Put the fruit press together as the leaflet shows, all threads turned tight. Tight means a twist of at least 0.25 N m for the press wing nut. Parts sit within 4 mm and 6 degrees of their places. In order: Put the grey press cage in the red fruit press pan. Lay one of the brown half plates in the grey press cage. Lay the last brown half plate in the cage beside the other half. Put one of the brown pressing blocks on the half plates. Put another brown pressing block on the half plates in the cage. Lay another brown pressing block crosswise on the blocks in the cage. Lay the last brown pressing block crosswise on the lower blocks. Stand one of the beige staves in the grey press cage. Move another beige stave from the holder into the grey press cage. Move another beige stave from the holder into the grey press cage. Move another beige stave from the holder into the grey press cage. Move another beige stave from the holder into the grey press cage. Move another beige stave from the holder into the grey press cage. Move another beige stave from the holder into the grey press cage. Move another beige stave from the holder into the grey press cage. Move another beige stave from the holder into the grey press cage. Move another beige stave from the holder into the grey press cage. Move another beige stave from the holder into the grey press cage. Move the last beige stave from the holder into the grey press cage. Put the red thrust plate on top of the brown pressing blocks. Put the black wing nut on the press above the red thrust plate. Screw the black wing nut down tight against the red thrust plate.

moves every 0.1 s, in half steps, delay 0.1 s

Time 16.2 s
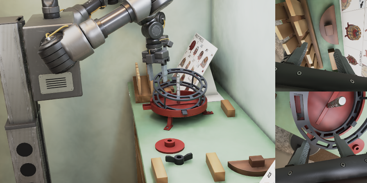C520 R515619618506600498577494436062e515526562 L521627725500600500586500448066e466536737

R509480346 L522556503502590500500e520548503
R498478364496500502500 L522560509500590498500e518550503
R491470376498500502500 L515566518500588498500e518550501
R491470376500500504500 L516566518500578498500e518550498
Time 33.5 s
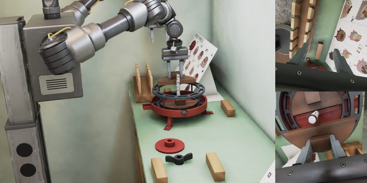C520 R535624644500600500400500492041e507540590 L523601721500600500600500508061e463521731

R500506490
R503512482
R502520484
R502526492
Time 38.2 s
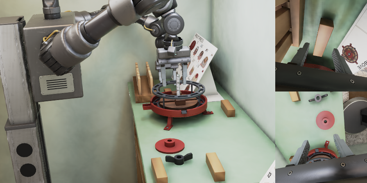C520 R525602551501600501400501492060e499516494 L530649689504594466600500510058e475558735

R490494428
R495498460
hold
hold
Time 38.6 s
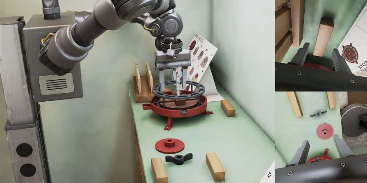C520 R523601538500600501400501492060e494518485 L530649689504594466600500510058e475558735

hold
hold
hold
L500528498
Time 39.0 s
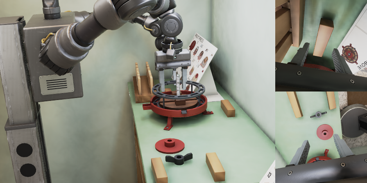C520 R523601538500600500400500492060e494518486 L530649689504594466600500510058e475558735

L500554500
L500566500
L502556502500500500460
L500534500500500500460
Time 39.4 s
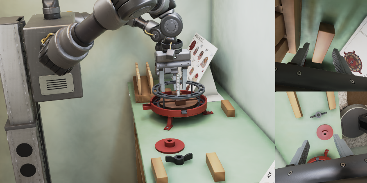C520 R523601539500600500400500492060e494518486 L531659689503594466600500510058e477565734

L500512500500500500460
L500500498500500500460
L500500498500500500490
L500500500500500498490
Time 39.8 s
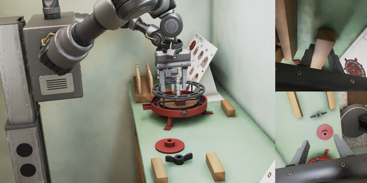C520 R523601538500600500400500492060e494518486 L530662689503594466600500510034e478566733

L500496500500500498490
L498472498
L498442494
L498408488e490440504
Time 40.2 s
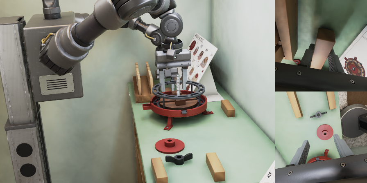C520 R523601539500600500400500492060e494518486 L531658689504594466600499510034e476562735

L499384480e490428500
L497372474e488424498
L495374468e490428492
L494394446e501438482
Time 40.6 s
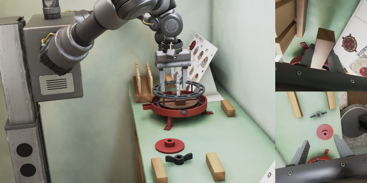C520 R523601538500600500400500492060e494518486 L530634684504594466600499510034e474548735

L492412422498502502500e513448470
L489430398
L489438386
L489442378500502500500
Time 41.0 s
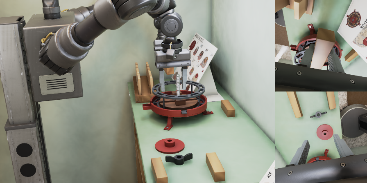C520 R523601539500600500400500492060e494518486 L528617668503594466600500509034e478538727

L488452376
L486478376e544480427
L487508384e544496431
L491544412e542520445
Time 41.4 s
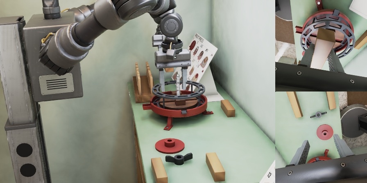C520 R523601538500600500400500492060e494518486 L526609643503594466600500508034e487534713

L496568446
L499576476
L500566496
L498540502
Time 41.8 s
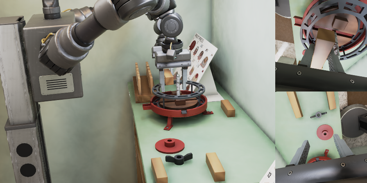C520 R523601538500600500400500492060e494518486 L525622632503594466600500508034e492543708

hold
hold
hold
L500502500
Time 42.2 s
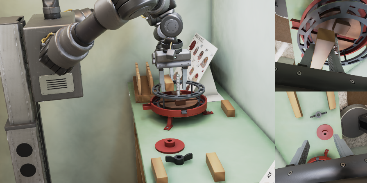C520 R523601538500600500400500492060e494518486 L525625632503594466600500508034e493544708

L504506500
L508510502
L508516502
L504520500
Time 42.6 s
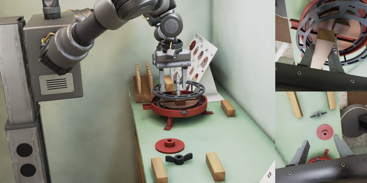C520 R523601538500600500400500492060e494518486 L526626633503594466600500508034e493545708

L500528500
L500536500
L500546500
L500554500
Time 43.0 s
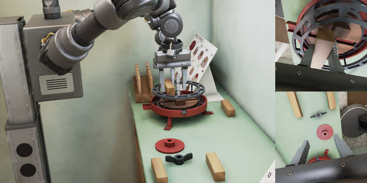C520 R523601538500600500400500492060e494518486 L526632633503594466600500508034e494550707

L500554500e506528498
L498544500
L500528500
hold
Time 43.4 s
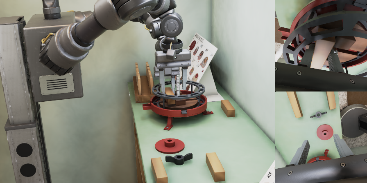C520 R523601538500600500400500492060e494518486 L526642633503594466600500508034e496555707

L500504500
hold
hold
L500502500498500502510
L500502500498500500506
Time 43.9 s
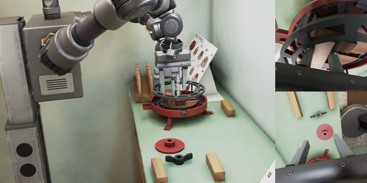C520 R523601538500600500400500492060e494518486 L526643633503594466600500508034e496556707

L500502500500500500500
hold
R502504504500498500491 L498496500
R515512520498488502500 L498474500
